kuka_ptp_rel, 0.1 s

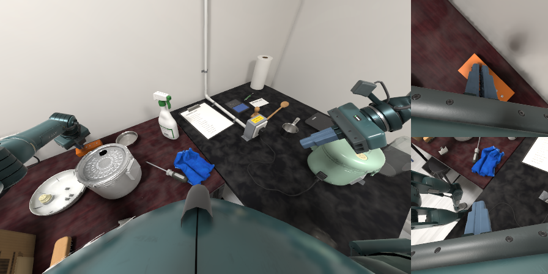R joints 85 97 -83 122 -49 68 -63, 336 -287 296, 11 70 -71, 99 -17 -1, 0. L joints 64 45 -79 31 -117 57 61, 567 606 44, 17 40 -90, 91 -42 -2, 4. Torso joints 403. Base. Head -2 47. Camera 109 -3 580, 68 -3 -74, -4 -100 0

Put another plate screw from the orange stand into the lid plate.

R: GRIP(3.1)
L: PTP_REL {A1 0.26, A2 0.56, A3 -0.05, A4 1.03, A5 -0.15, A6 0.52, A7 0.37}
L: GRIP(5.3)
